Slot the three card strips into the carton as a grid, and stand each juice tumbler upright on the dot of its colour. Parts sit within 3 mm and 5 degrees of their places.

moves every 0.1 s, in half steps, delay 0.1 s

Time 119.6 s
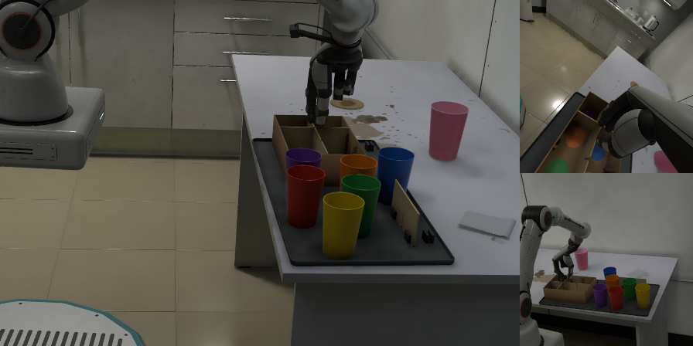C523 R543656698497599490494510599015t521549677i534586678m509584678r486557594l469555585e461543660

R527476435497536490500i500500499
R527480433495536490500
R529484435495534488500
R529486435495534488500i500500501
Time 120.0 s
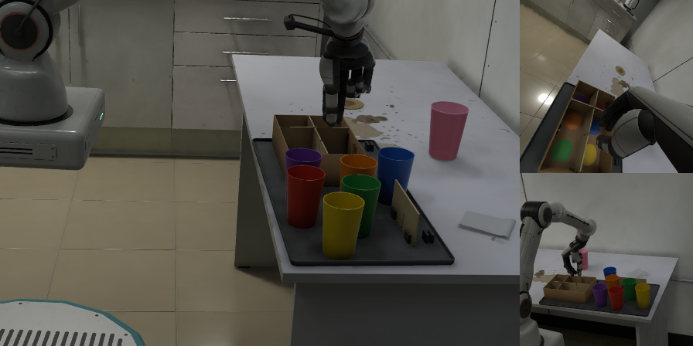C523 R550651684500599487520513597018t521547677i534586677m509586678r486557594l469555585e456537655

R529486433493536489500
R527488435493534489500
R530488437493534487500
R530490437493534489500
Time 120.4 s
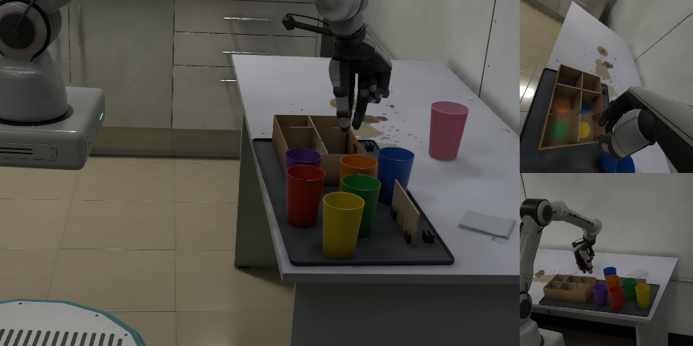C523 R556649670503598483546514588018t521547677i534586678m509586678r486557594l469555585e451533651

R529490435495534488500
R529492435495536488500
R527494435493536489500
R530494437493534487500
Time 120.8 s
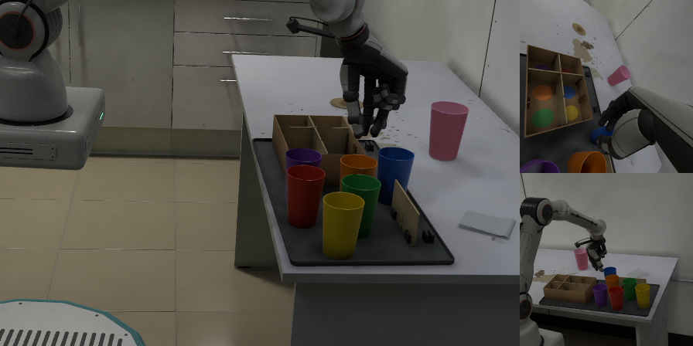C523 R563647656505597478568513572018t521547677i534586678m509586678r486557594l469555585e449532649

R530496437493534487500
R530498437493534489500
R530500437493534489500
R530504437493534489500
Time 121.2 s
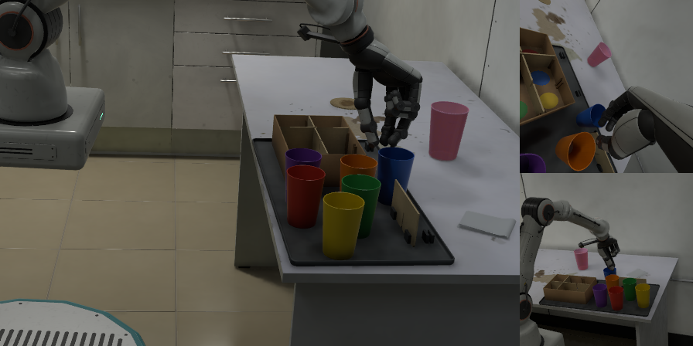C523 R570647641506596472586509551018t521547677i534586678m509586678r486557594l469555585e449532647

R530508441493534489500
R528514445493532491500
R525522449493528491500
R523530451493526491500
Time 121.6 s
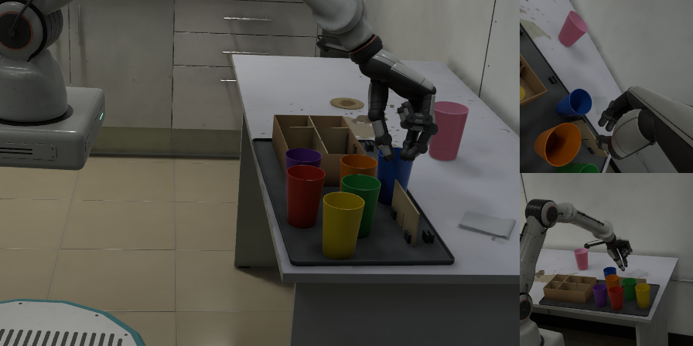C523 R576649628504595468596505527018t521547677i534586678m509586678r486557594l469555585e453535646

R517534466493518493500
R510534481495510494500
R503522492
hold
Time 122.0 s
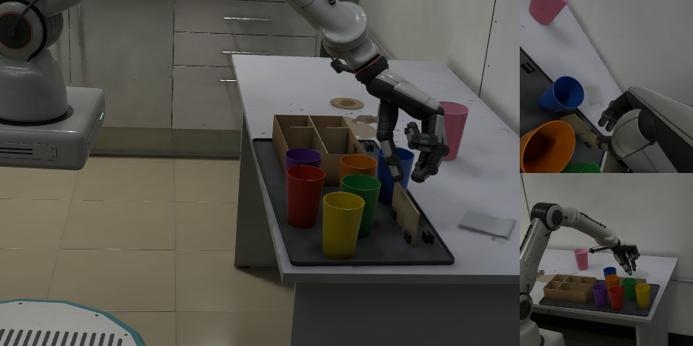C523 R580656620504593465599501513018t521547677i534586678m509586678r486557594l469555585e458539645

R498500500498500500500
hold
hold
R498512500
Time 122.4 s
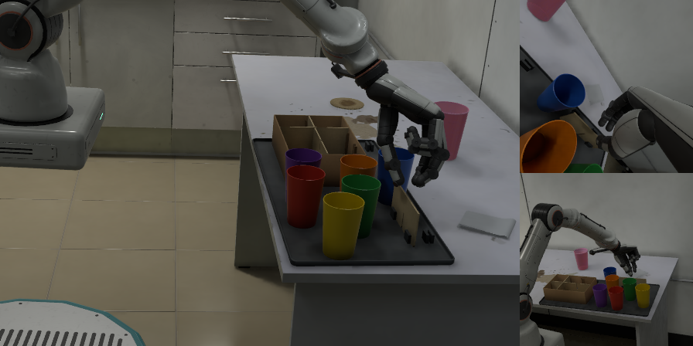C523 R580657620504593464599501513018t521547677i534586678m509586678r486557594l469555585e458540645

R498526502
R498538502
R500538500
R498536500
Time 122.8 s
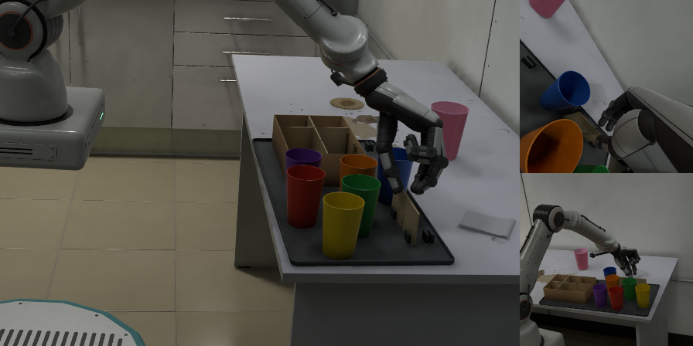C523 R580662620504593463599501513018t521547677i534586678m509586678r486557594l469555585e460542645

R498524500
R498512500
R498502500
hold
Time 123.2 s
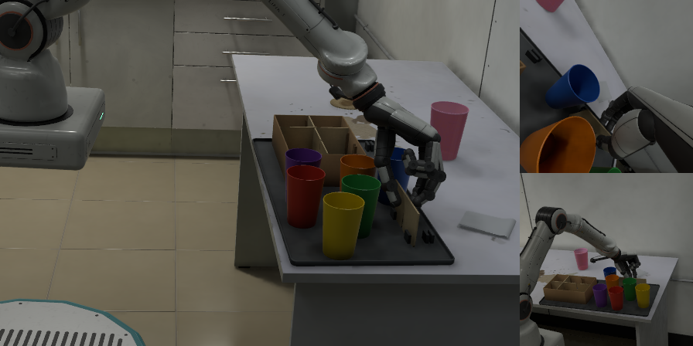C523 R580668620504593463599501513018t521547677i534586678m509586678r486557594l469555585e463545645

Rt500503500i500496500m500497500
Rt500505500i500494500m500494500
Rt500505500i500493500
Rt500505500i500493500m500494500
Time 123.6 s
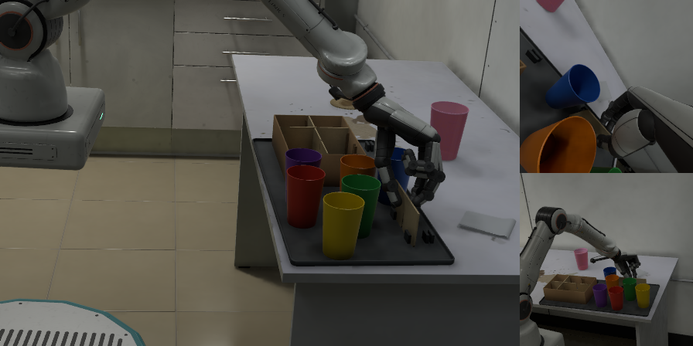C523 R580669620504593463599501513012t521550677i534582679m509583678r486557594l469555585e463545645

Rt500504500i500493500m500494500
Rt500504500i500495499m500494500
Rt500501500m500499500
Rt500505498i499496498m500499498r500500498l501500499
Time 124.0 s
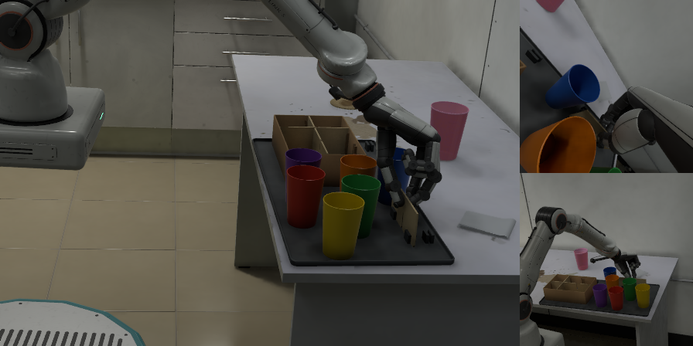C523 R580668620504593463599501513001t521554677i534575679m509576679r486557594l469555585e463545645

Rt501508497i498495498m499498498r500500496l501501496
Rr500500496
Rm500497499r500500496l501501496
R498494498t501507498r500500496l501501496
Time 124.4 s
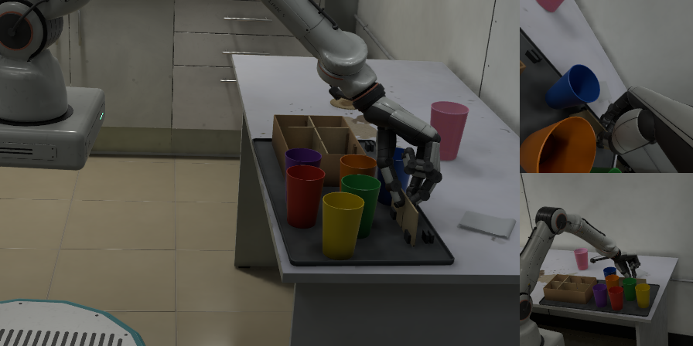C523 R580668620504593463599501513000t521555676i534575678m509576677r486557591l470556582e463545645

R498476498r500500496
R498454500r500501496l500501497
R498426500r500501496l500501497
R496406500
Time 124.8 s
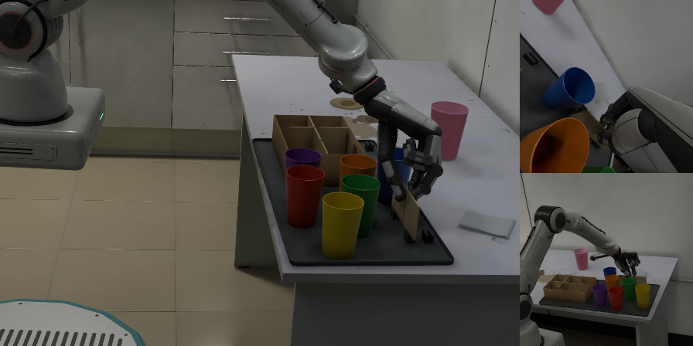C523 R580664620504593463599501513000t521555676i534575678m509576678r486557586l470557577e461543645

R496390502r499501496l500501497
R495390507500498500500
R486394520500488502500
R475406535502476502500r500502499l500501499
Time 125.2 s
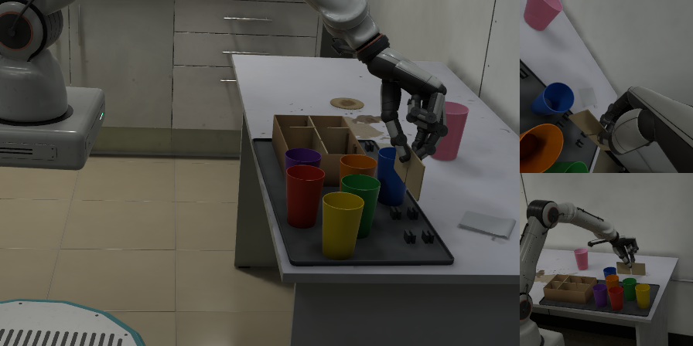C523 R580642621505593463599500513000t521555676i534575678m509576678r486558581l469559574e452534646

R469430546502468502500
R467456550502464502500
R465476554502462504500r499502499
R465488552502462504500
